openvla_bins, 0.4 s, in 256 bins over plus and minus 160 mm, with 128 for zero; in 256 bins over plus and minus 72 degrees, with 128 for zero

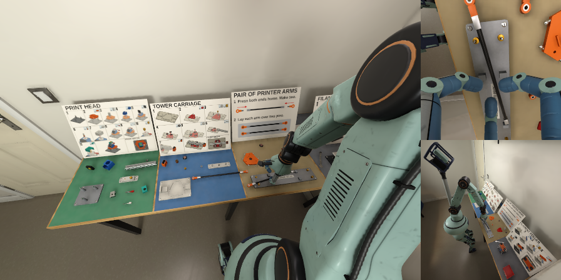R 302 172 683, -1 63 77, 47 -68 56, 25, tips 0 -21 133, 17 10 133, -17 10 132. Base. Head -8 50. Camera 696, 0 -64 -77

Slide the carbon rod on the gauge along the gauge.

198 117 148 128 89 80 44 128 128 128 128 128 128 128 128 128 128 128 128 128 128
